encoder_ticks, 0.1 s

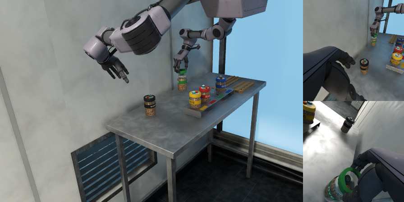R joints 30 18 54 52 -87 -93, 520 -334 148, -1 -1 -100, 17 98 -1, 58, tips 13 11 124, 24 83 125, 5 84 125, -12 43 56, -28 40 51. L joints -16 66 116 102 -58 -20, 352 331 321, -30 -40 -87, -77 63 -2, 86, tips 15 4 124, 25 -97 126, 5 -97 126, -15 -98 122, -38 -95 107. Torso joints 742. Base. Camera -521 1100 687, 63 -67 -39, -75 -66 -7
2388,2247,2666,2635,1061,994,58,13,11,124,24,83,125,5,84,125,-12,43,56,-28,40,51,1866,2795,3362,3213,1391,1821,86,15,4,124,25,-97,126,5,-97,126,-15,-98,122,-38,-95,107,742,0,0,2048

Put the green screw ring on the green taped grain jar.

2381,2228,2684,2577,1065,1013,43,17,40,119,23,67,124,5,68,122,-12,43,56,-28,41,51,1866,2795,3362,3213,1391,1821,87,15,5,124,25,-98,126,5,-97,126,-16,-98,122,-38,-95,107,742,0,0,2048
